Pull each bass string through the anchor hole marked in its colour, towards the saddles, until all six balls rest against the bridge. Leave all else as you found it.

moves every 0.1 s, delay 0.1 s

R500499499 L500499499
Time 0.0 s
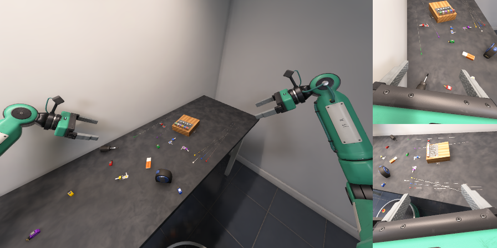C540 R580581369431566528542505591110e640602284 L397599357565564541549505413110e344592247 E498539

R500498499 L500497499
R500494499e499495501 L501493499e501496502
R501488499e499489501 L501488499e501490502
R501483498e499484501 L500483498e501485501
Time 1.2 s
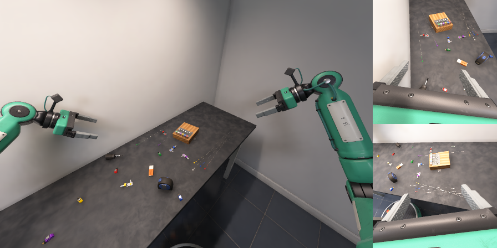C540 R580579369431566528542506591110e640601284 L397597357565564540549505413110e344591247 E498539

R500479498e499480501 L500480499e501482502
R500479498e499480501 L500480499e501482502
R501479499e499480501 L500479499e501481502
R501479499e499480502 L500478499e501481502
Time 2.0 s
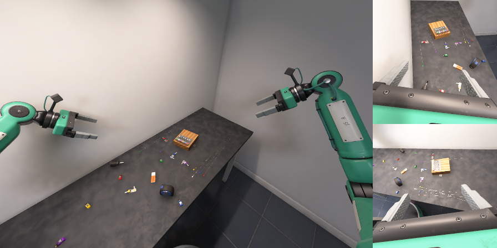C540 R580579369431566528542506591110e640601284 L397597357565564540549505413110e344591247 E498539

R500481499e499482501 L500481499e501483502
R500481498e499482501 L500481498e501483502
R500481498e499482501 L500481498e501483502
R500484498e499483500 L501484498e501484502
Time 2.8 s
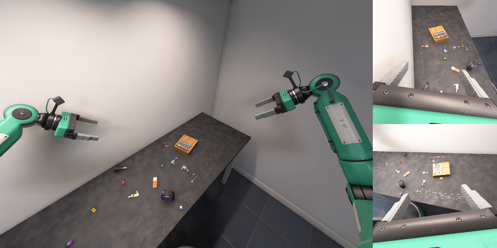C540 R580581369431566528542506591110e640602283 L397599357565564540549505413110e344592247 E498539

hold
L500498498
hold
B501497503
B502490510
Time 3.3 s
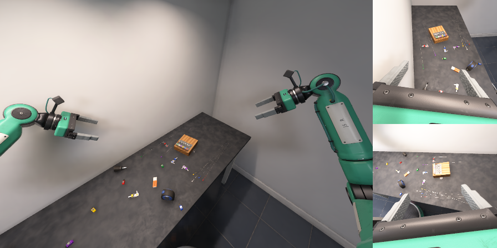C540 R580581369431566528542506591110e640602284 L397599357565564541549505413110e344592247 E498539

B503483518
B504476525
B506468531
B508462538
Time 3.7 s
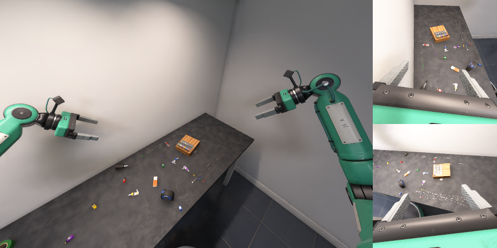C540 R580581369431566528542505591110e642602286 L397599357565564540549505413110e347592245 E498539

B509456545
B510451550
B511446555
B513441560
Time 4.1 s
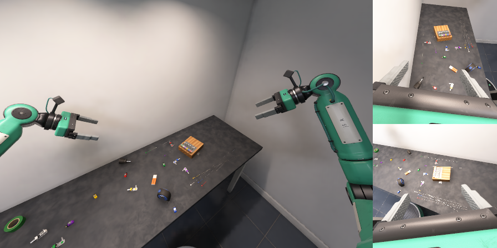C540 R580581369431566528542506591110e642602288 L397599357565564540549505413110e347592244 E498539

B514438564
B515435567
B515433568
B516431570
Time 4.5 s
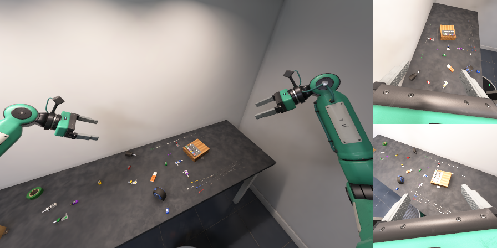C540 R580581369431566528542506591110e642602288 L397599357565564541549505413110e347592244 E498539

B516431571
B516432571
B516433569
B515434567
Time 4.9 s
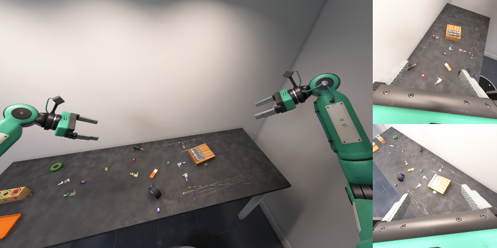C540 R580581369430566528542506591110e641602288 L397598357565564541549505413110e347592244 E498539

B514437564
B513441561
B512445557
B511449552
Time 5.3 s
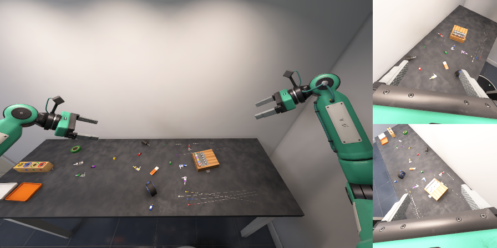C540 R580581369430566528542506591110e641602287 L397598357565564541549505413110e346592244 E498539

B510454546
B508460540
B506467534
B505474527
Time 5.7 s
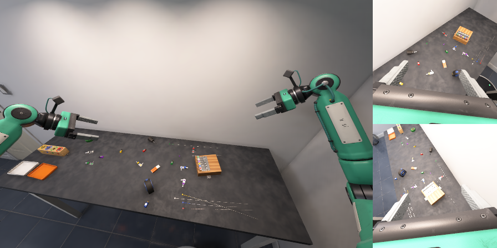C540 R580581369430566528542506591110e640602285 L397598357565565540549505413110e344592245 E498539

B504481520
B502488513
hold
hold
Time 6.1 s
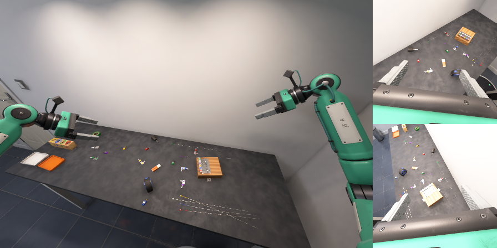C540 R580581368430566528542506591110e639602283 L397598356565565541549505413110e343592246 E498539

hold
hold
hold
hold
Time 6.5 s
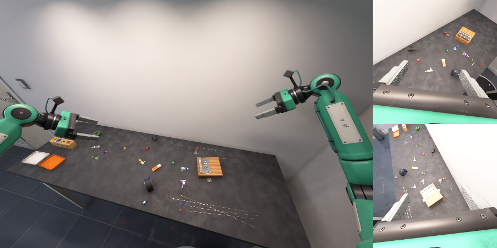C540 R580581369431566528542505591110e640602284 L397599357565564540549505413110e344592247 E498539

E492505
E469519
E442535
E425545
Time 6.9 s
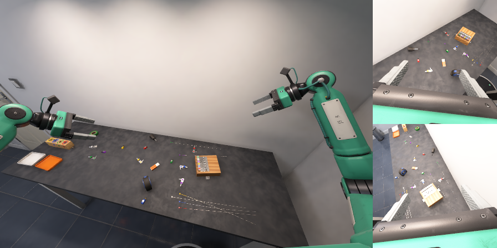C542 R570580374429566523535506593110e636601293 L388598349562564545555505417110e343591236 E494542

E430542
E454528
hold
hold
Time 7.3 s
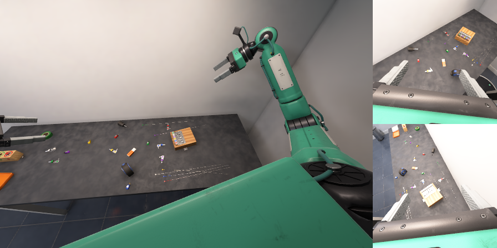C552 R528576389425566503509506599110e613598329 L360594316548564560576505435110e346587195 E479551

hold
hold
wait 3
L503500500
L508501504502501499500e500503506
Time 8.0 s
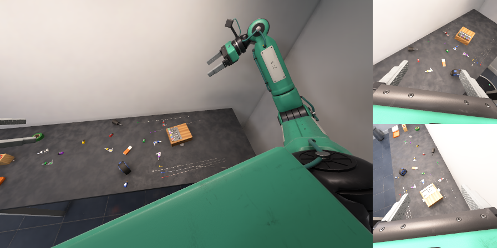C552 R526576389425566502508506600110e612597331 L358594314547564561577505436110e347587193 E478551

L514503510504502497500e501506507
L521506515505502495500e501508510
L528508519506503494500e501509512
L535509523508503493500e502511515
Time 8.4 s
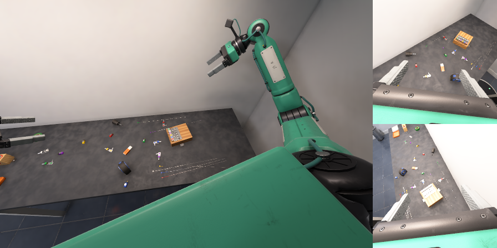C552 R526576389425566502508506600110e612598331 L366596320552558563575504434110e347590197 E478551

L541508526509503491500e502511517
L548509527509502490500e503513519
L553510527510502489500e504515521
L557510527510501487500e505515524
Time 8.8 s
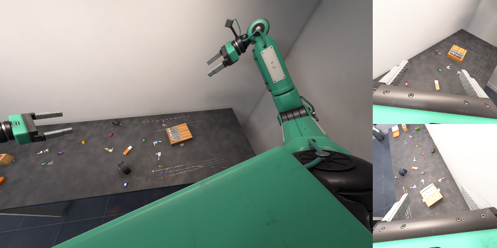C552 R526576389425566502508506600110e612598330 L384601332561542567573503431110e348595204 E478551

L561510526509500487500e505513526
L563511524508499487500e506512529
L564513521506498487500e507512531
L564516517504496487500e508511532
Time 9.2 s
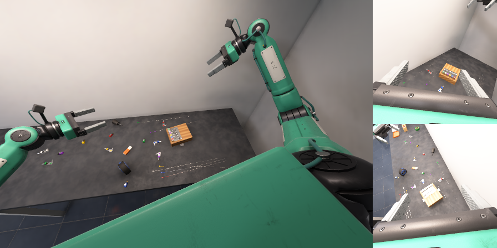C552 R526576389425566502508506600110e612598330 L411606344568520571573497431110e351600216 E478551

L562519513502495489500e509509533
L560522508500494491500e509508533
L557526503498493493500
L552531498496493496500e510503533
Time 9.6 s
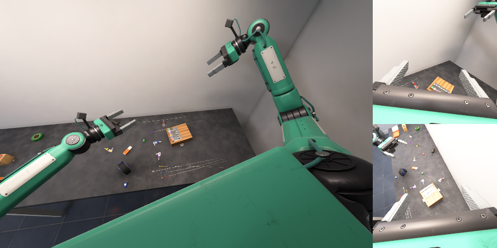C552 R526576389425566502508506600110e612597330 L438615350564509576577487437110e354603230 E478551

L546534493494493499500e510500533
L541538487492492501500e510499532
L534540483492492504500e510497530
L527540480492493507500e510495529
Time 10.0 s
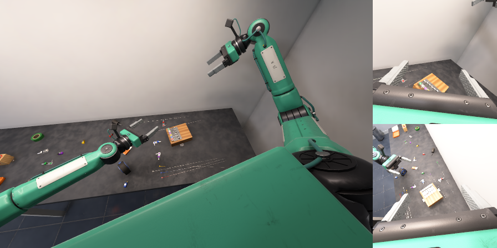C552 R526576389425566502508506600110e611597330 L457632346555516582583480448110e359603243 E478551

L520539477492494509500e509494527
L513537476492495509500e508493524
L507534476492495510500e508492523
L503530477493496511500e508493520
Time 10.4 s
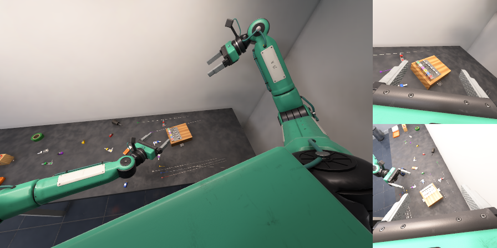C552 R526576389425566502508506600110e611597330 L465649337544532584590486459110e362601254 E478551

L500525479495497510500e508494517
L498520482496497509500e506494515
L497516485496498507500e505495512
L497511489497498505500e503496508
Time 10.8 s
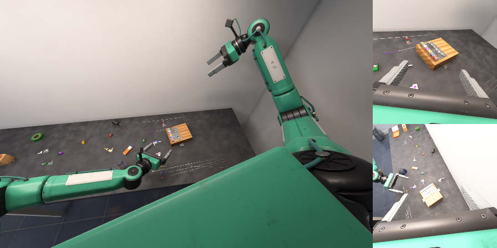C552 R526576389425566502508506600110e611597330 L465660329534544583593497464110e365599260 E478551

L497506493499499503500e502497505
Le500498502
hold
hold
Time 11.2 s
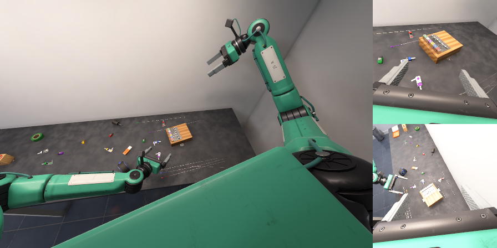C552 R526576389425566502508506600110e611597330 L464662327531547583594500465110e365598261 E478551

hold
hold
L500499498
L500498497
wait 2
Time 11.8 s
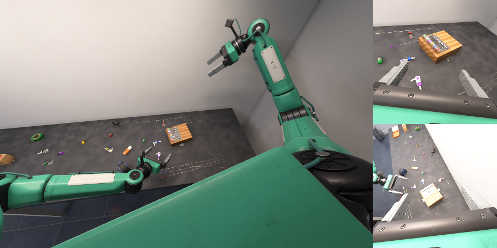C552 R526576389425566502508506600110e611597330 L464662326531547583594500465110e365598260 E478551

hold
R499499498
R496499497499500501500
R491498495498499502500e498499502
R485497493497498504500e498497503
R479496490495498506500e498497503
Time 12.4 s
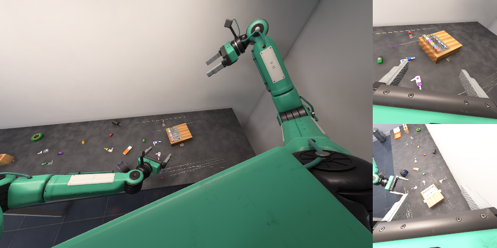C552 R523576388424564500507508599110e611597331 L464662326531547583594500465110e365598260 E478551

R473497487492498508500e498497503
R469496485490498510500e497496504
R466495483488498511500e497496504
R463494481485498512500e497495505
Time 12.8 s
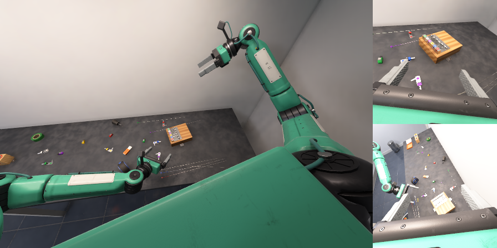C552 R511575383416553489501522598110e611595332 L464662326531547583594500465110e365598260 E478551

R462494480481499513500e497494505
R462493481477500513500e497493505
R463494483474502513500e497493505
R464497487471505512500e498492505
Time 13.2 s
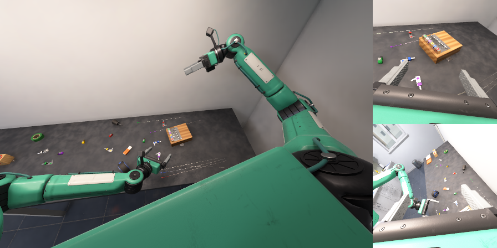C552 R494572375408531475494551586110e610592334 L464662326531547583594500465110e365598260 E478551

R466501492467507510500e498492505
R469505499463509508500e497492505
R472511507460513507500e497492505
R474518516459516505500e497492505
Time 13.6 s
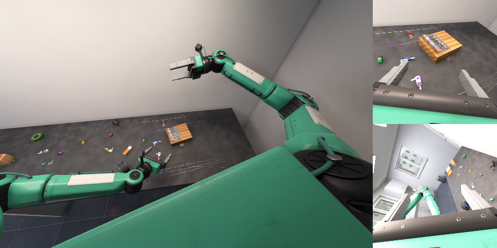C552 R480574373403505477492586550110e610588336 L464662326531547583594500465110e365598260 E478551

R478525526460519503500e494492507
R481530534463522502500e492492508
R485535539466525499500e489493509
R488541540468526495500e486492511
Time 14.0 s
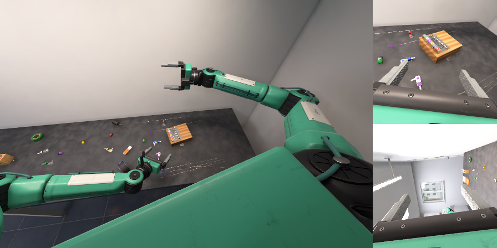C552 R470585386400495507495600494110e607584339 L464662326531547583594500465110e365598260 E478551

R493547538470526492500e484491512
R499554533473526488500e483490512
R504559525475524484500e482489512
R510562516475522481500e482487512
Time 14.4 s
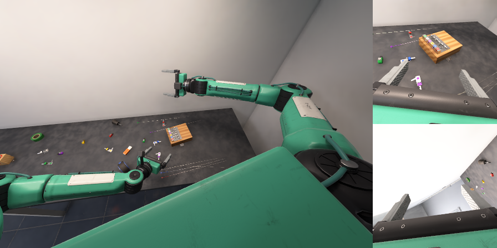C552 R468607402411520541498588453110e600581343 L464662326531547583594500465110e366598260 E478551

R516563506475520478500e481487512
R522561497477517476500e482486511
R526556488478514476500e480487511
R529550481478512476500
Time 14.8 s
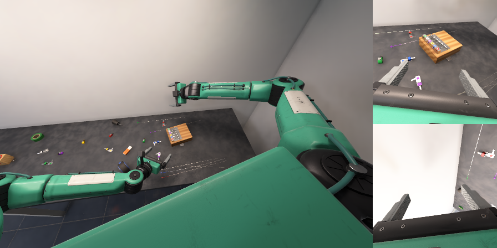C552 R476635404438562547507565424110e594575348 L464662326531547583594500465110e366598260 E478551

R532543475479510476500
R533535472480508477500e483487508
R532527471482506478500e484489507
R530519472483504480500e485491506
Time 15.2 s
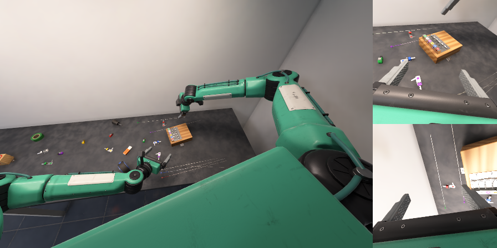C552 R490654394471591530512535407110e588570350 L464662326531547583594500465110e366598260 E478551

R527514473485504483500e487492505
R524508476487503485500e489493504
R520505479489502487500e488495504
R515502483491502490500e491495503 L500499499
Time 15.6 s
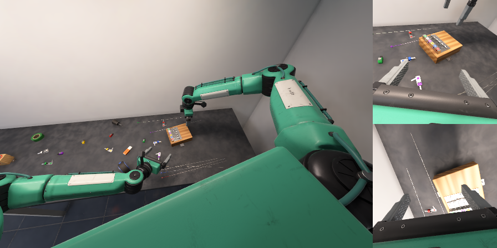C552 R502660383496599510513510401110e584567352 L464662326531547583594500465110e366598260 E478551

R511501487493501493500e494496502
R507500491496500496500
R503498496498500498500
hold
